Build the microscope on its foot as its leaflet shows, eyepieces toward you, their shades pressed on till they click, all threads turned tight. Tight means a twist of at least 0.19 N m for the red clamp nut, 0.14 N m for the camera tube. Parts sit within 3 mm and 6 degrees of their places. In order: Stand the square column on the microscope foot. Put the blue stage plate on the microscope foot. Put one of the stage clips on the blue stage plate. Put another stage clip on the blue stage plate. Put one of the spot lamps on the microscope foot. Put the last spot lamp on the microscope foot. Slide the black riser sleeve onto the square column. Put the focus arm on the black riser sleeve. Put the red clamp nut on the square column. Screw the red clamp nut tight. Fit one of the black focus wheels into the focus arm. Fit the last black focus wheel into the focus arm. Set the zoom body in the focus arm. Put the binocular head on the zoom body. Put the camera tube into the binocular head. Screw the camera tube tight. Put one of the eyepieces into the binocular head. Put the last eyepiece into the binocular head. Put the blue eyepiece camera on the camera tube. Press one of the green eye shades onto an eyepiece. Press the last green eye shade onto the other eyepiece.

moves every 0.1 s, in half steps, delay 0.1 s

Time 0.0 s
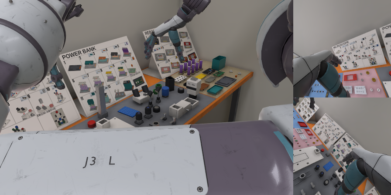C528 R516590497501600500405501531119t521486652i530630654m506630655e608450461 L418577412500600500595500470119t522514652i530370654m506370654e440554292

hold
B498498495
B493493483
B487486467
B480479451
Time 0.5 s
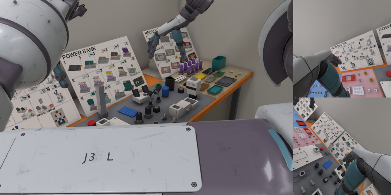C528 R521590499501600500406501534119t521486652i530630654m506630655e612450461 L422577418501600501594500467119t522514652i530370654m506370654e441554296

B474473438
B470470430
B469469427
B470470429
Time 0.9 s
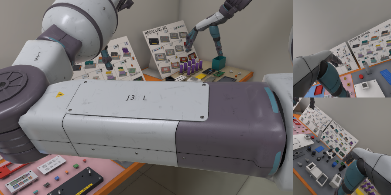C528 R574590520500600499415501552119t521486652i530630654m506630655e656450462 L460577460500600500586500448119t522514652i530370654m506370654e453554338

B472473434
B476477444
B482482457
B490489474
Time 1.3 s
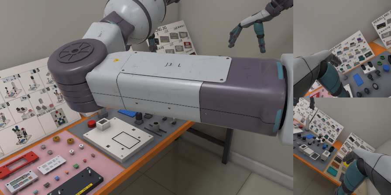C528 R619590526500600500425500566119t521486652i530630654m506630655e690450456 L496576487499600500576500435119t522514652i530370654m506370654e469554368

hold
hold
hold
hold
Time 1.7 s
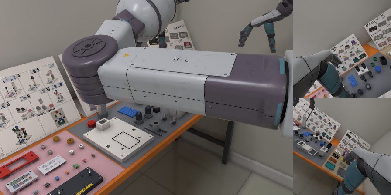C528 R621590526500600500426501567119t521486652i530630654m506630655e692450455 L498577488500600500575500434119t522514652i530370654m506370654e470554370

hold
hold
hold
hold
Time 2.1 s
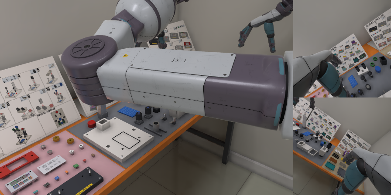C528 R623590526500600500426500567119t521486652i530630654m506630655e692450455 L499577489500600500575500434119t522514652i530370654m506370654e470554370

hold
hold
R484500494502498506500t500501500i500499500m500499500 L492502486500502500500
R466502490507496513500t500504501i500496501m500496500 L481506470
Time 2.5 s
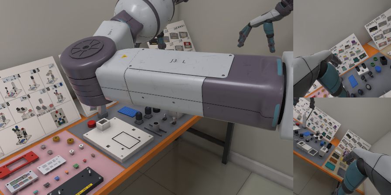C528 R621590526499600500425499567119t521487652i530629654m506630654e694451456 L498577488500600500575500433119t522514652i530370654m506370654e470554369

R441504483510494520500t500507501i500493501m500492500 L464512450500504500500
R425504478513492525500t500509501i500491501m500490500 L453514438500506500500
R414504476514492530500t500510500i500490500m500489500e625646558 L447516430500508500500e473512411
R412504477515492531500t500511500i500490500m500489500e609664562 L446516428499508498500e475508407
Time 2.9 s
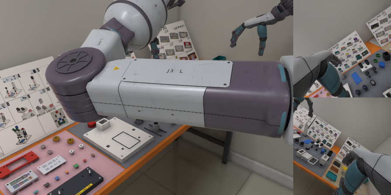C528 R608591523485599507424484563105t522495653i530620655m506621654e711465461 L491579478500600501572501431119t522514652i530370654m506370654e466557359

R412504477515492531500t500511500i500490500m500489500e587674566 L445518426499506498500e480510406
R408506475515490531500t500511500i500490500m500489500e563682568 L444520425499506498500e483514404
R405506474517490530500t500511500i500489500m500489500e537684569 L442518423500508500500e486510402
R400506473515492528500t500511500i500490500m500489500 L440520420499508498500e491512398
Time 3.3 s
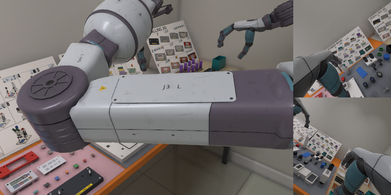C528 R586591518462591516426459554074t522510653i530605655m506605654e730508478 L478583461500600501568501427119t522514652i530370654m506370654e460559334

R394506472514492530500t500511500i500489500m500489500 L437518415499508498500e495510390
R389508472514492530500t500510500i500489500m500489500 L433520410500508500500e501510388
R386508471514492530500t500509500i500489500m500489500 L431522407500508500500e506506385
R385508469513492525500t500509500i500494500m500495500 L431522407499508498500e511502384
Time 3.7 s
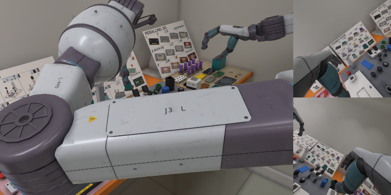C528 R562592513443579522434440545048t522523653i530591655m506591655e724544492 L464588443499600500564501423119t522514652i530370654m506370654e460561311

R386510471511494522500t500507500i500494500m500495500 L432520408499508498500e516498388
R387510473510496520500t500502499i500495499 L432522408500508500500e520498394
R383508471507496517500t500498500i500498500m500499500e391648526 L429522408502510499500e525494394
R377510470507496513500t500501500m500499500e378632521 L429524404500510497500
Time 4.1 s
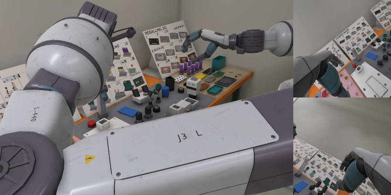C528 R541593508433570525440430539037t522528653i530585654m506587655e711570498 L451591426499600500559500419119t522514652i530370654m506370654e462561294

R375504469506498508500t500505500i500497500m500498500e367612517 L426520400500510500500
R375508469502500503500t500500501i500500499m500499500e361594511 L426522400500508500500
R375508469498502497500t500499500i500500499e352570513 L430522405500508500500
R375506469495504489500t500499500i500502500e344546513 L434520412502508499500
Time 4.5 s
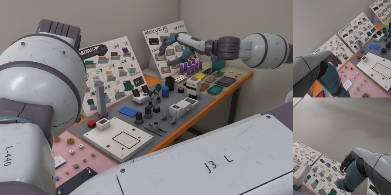C528 R515594502430567525443426536035t521529653i530584654m506586655e684594503 L436596406500600500553500415119t522514652i530370654m506370654e468559274

R372504469490506480500t500501500e333520514 L444520425499508498500
R370504470487510472500e321498510 L454514439500506500500
R370504473482512461500 L469510456
R370504473478514452500 L478508469500502500500
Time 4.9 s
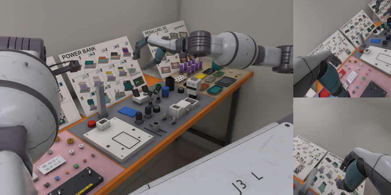C528 R488596496442578523434439544036t522529653i530586654m506586655e649599506 L425599392500600500549500413119t522514652i530370654m506370654e474557262

R369502471474514447500 L488504484
R369504471474516447500e290432458
R373508473476516449500e303426442 L500500500
R382512476478514452500e323428428
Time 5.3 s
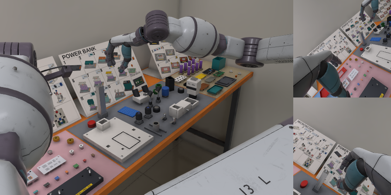C528 R462598490476596511424474560036t522530653i530586654m506586655e607589502 L423600389500600500548500412119t522514652i530370654m506370654e475556259

R410530481483510463500e368452432
R443546489490508475500e421480448
R474550499495506489500e465504471
R493538505e492512489
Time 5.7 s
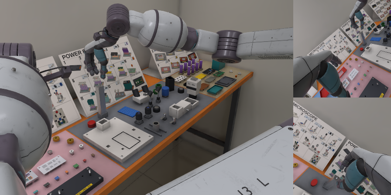C528 R446605486501600500425501566036t522530653i530586654m506586655e576579488 L422600389500600500548500412119t522514652i530370654m506370654e475556259

R502524506e504512499
hold
R500504500500500500500
hold
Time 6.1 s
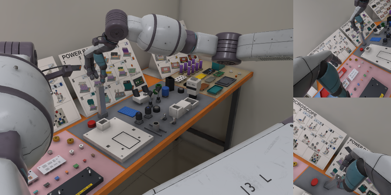C528 R446608486501600500425501566036t522530653i530586654m506586655e577580487 L423600389500600500548500412119t522514652i530370654m506370654e475556259

R500502500
R501514502
R501530502
R501546502
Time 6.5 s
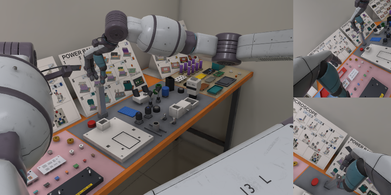C528 R446610486501600500425501566036t522530653i530586654m506586655e577581487 L423600389500600500548500412119t522514652i530370654m506370654e475556259

R500550500
R500546500
R500534500
R500518500
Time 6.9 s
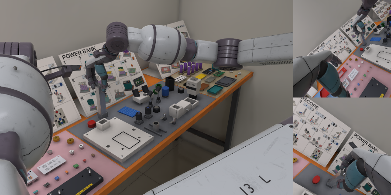C528 R446620487501600500425501566036t522530653i530586654m506586655e578587486 L423600389500600500548500412119t522514652i530370654m506370654e475556259

hold
hold
Rt500502500m500498500
Rt500506500i500496500m500495500
Rt500509500i500492500m500492500
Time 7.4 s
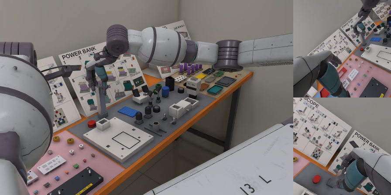C528 R446621486501600500425501566033t522532653i530585654m506584655e578587486 L423600389500600500548500412119t522514652i530370654m506370654e475556259

Rt500511500i500490500m500490500
Rt500510500i500489500m500490500
Rt500500499i500495500m500499500
Rt501509497i500497498m500498498
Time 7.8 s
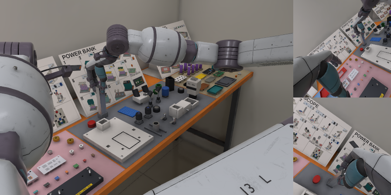C528 R446621486501600500425501566018t522538654i530576655m506577656e578587486 L423600389500600500548500412119t522514652i530370654m506370654e475556259

Rt502519493i500492496m500496496
Rt502527491i500487495m500492497
Ri500485495m500492497
R500498500m501491497
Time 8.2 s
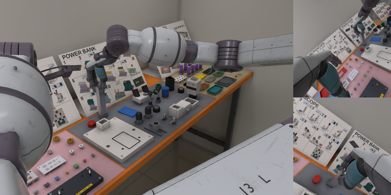C528 R446621486501600500425501566016t522540653i530577654m505577654e578587486 L423600389500600500548500412119t522514652i530370654m506370654e475556259

Ri499485495
hold
hold
hold
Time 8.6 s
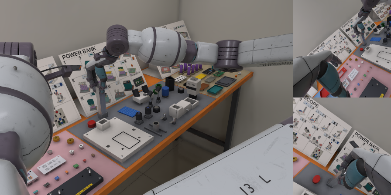C528 R446621486501600500425501566016t522540653i530577654m506577654e578587486 L423600389500600500548500412119t522514652i530370654m506370654e475556259

hold
R500496500
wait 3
R500484500
R500470500e497480507
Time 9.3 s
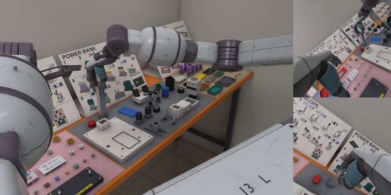C528 R446621487501600500425501566016t522540653i530577654m506577654e578587486 L423600389500600500548500412119t522514652i530370654m506370654e475556259

R500456497
R505450489
R510452459
R515460428
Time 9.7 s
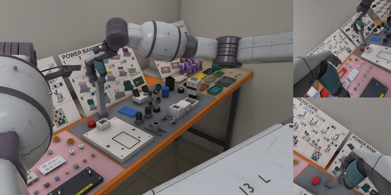C528 R446612485501600500425501566016t522540653i530577654m506577654e577583487 L423600389500600500548500412119t522514652i530370654m506370654e475556259

R516468410
R516472410e487498489
R516480422e486496490
R515488438
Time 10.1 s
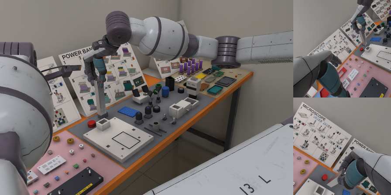C528 R449607470500600500425500566016t522540653i530577654m506577655e575583485 L423600389500600500548500412119t522514652i530370654m506370654e475556259

R510502456
R506510474
R502510489
hold
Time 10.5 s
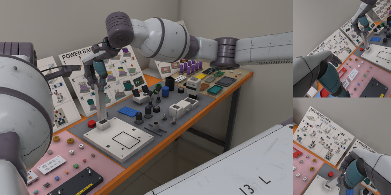C528 R451607460501600500425500566016t522540653i530577654m506577655e574585483 L423600389500600500548500412119t522514652i530370654m506370654e475556259

hold
hold
hold
R500502500502498499500
R500506500
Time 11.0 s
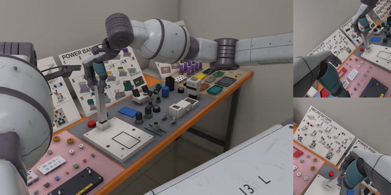C528 R451607459501600500425501566016t522540653i530577654m506577655e574585483 L423600389500600500548500412119t522514652i530370654m506370654e475556259

R500508500502498499500
R502506499
R502504499
R500502500
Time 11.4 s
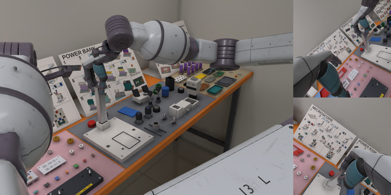C528 R451609459502600501424501565016t522540653i530577654m506577655e574585483 L423600389500600500548500412119t522514652i530370654m506370654e475556259

R500502500
R500504500
R500506500
R500508500
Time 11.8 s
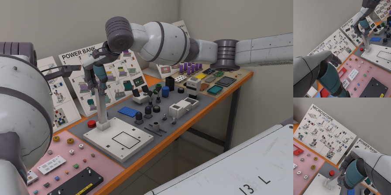C528 R451610459502600501424501565016t522540653i530577654m506577655e574586483 L423600389500600500548500412119t522514652i530370654m506370654e475556259

R502510499
R502510499
R500510500
R500510500
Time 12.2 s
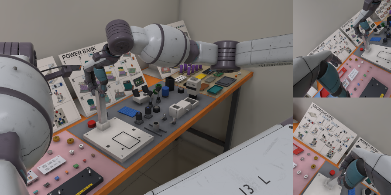C528 R451612459502600501424501565016t522540653i530577654m506577655e575587483 L423600389500600500548500412119t522514652i530370654m506370654e475556259

R500510500
R500510500
R500510500
R502510499
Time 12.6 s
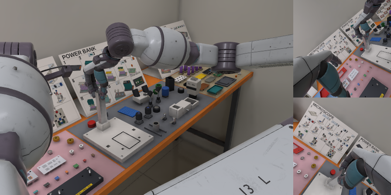C528 R451614460502600501424501565016t522540653i530577654m506577655e575588483 L423600389500600500548500412119t522514652i530370654m506370654e475556259

R502508499
R500508500
R500510500e502498503
R500510500
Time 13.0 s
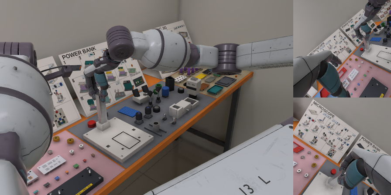C528 R451617459502600501424501565016t522540653i530577654m506577655e575589483 L423600389500600500548500412119t522514652i530370654m506370654e475556259

R500508500
R500508500
R500508500
R500504500
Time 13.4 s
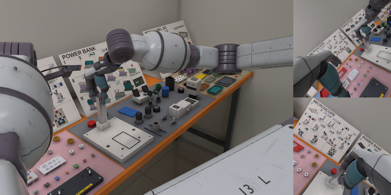C528 R451619460502600501424501565016t522540653i530577654m506577655e576590483 L423600389500600500548500412119t522514652i530370654m506370654e475556259

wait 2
R500502500t501512497i500492498m500495498
Rt501500500i500499500m500499500
Rt500499500i500501500m500501500
hold
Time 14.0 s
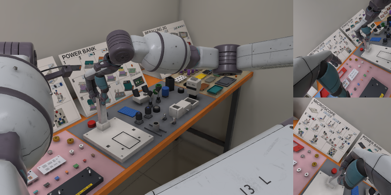C528 R451620459501600501424500565018t522539653i530577654m506578655e576590483 L423600389500600500548500412119t522514652i530370654m506370654e475556259

Rt500500499i500501500m500501500
Ri500501500m500501500
Rt500497500i500504500m500504500
Rt500496500i500504500
Rt500497500i500502500
Rt500498500
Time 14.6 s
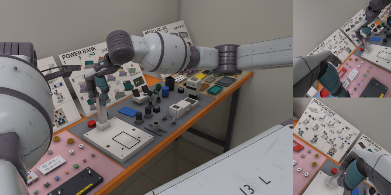C528 R451620459502600501424501565027t522535653i530582654m506582655e576590483 L423600389500600500548500412119t522514652i530370654m506370654e475556259

R500490500
R500474500
R499458498
R499446498
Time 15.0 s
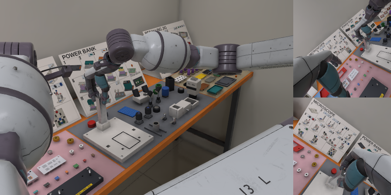C528 R451617460502600501424501565028t522534653i530582654m506583655e575588483 L423600389500600500548500412119t522514652i530370654m506370654e475556259

R500448500i500501500
R500460500
R500478500
R500490500
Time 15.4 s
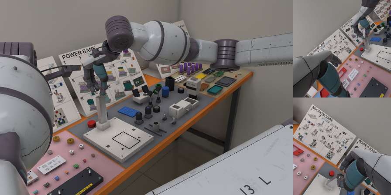C528 R451607459501600501424501565028t522534653i530583654m506583655e573585483 L423600389500600500548500412119t522514652i530370654m506370654e475556259

Re501492504
hold
hold
hold
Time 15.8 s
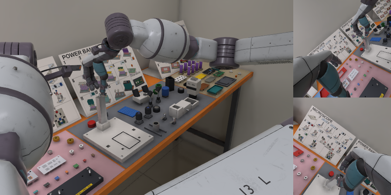C528 R451607459502600501424501565028t522534653i530583654m506583655e573584483 L423600389500600500548500412119t522514652i530370654m506370654e475556259

hold
hold
R500502500
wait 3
Rt500498501i500502501m500499499
Rt499488503i498514503m500490493
Rt500476503i496530502m501474471
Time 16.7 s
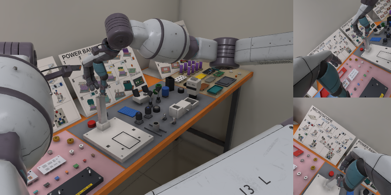C528 R451607459502600501424501565029t522534653i530583655m506582655e573584483 L423600389500600500548500412119t522514652i530370654m506370654e475556259

Rt500463500i494535499m502473452
Rt501464497i494531496m502484451
Rt500475496i496519496m501497469
Rm501501487
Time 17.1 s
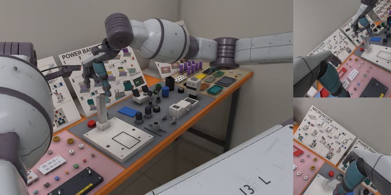C528 R451607459502600501424501565075t522493654i523624654m508553601e573584483 L423600389500600500548500412119t522514652i530370654m506370654e475556259

Rm500501495
hold
Rm500500499
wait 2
R506508508500508500500t500507502i499497501
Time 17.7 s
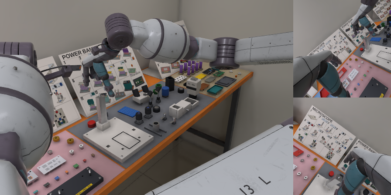C528 R451607459502600501424501565085t521486652i522628653m509554593e573584483 L423600389500600500548500412119t522514652i530370654m506370654e475556259

R510518517500520500500t500511501i499494501
R518534532501534502500t500513501i500491501
R524544540500546500500t500512500i500491500
R529552548500554500500t500511500i500494499
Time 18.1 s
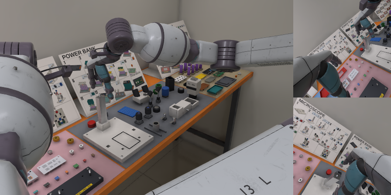C528 R454613465501600501440500580065t522500653i522616657m509554593e575588483 L423600389500600500548500412119t522514652i530370654m506370654e475556259

R532554551502558499500t500511500e503524488
R534558554502562499500t500510498i500495499e501524487
R534556554502562499500t501510492i500493499e499510491
R534560554502562499500t502511486i500490496e498488504
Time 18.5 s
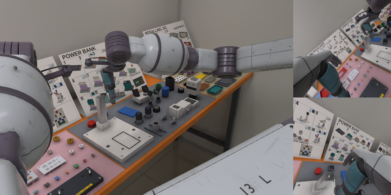C528 R462625476501600500479501598047t522514651i522609655m509554593e575593480 L423600389500600500548500412119t522514652i530370654m506370654e475556259

R532554556502562499500t500503494i501490490e492464513
R534558557502562499500t499500497i500494492e490460514
R532556556502562499500t500501496i501496492e489462508
R530552552502558499500t501504493i502495490e487468502
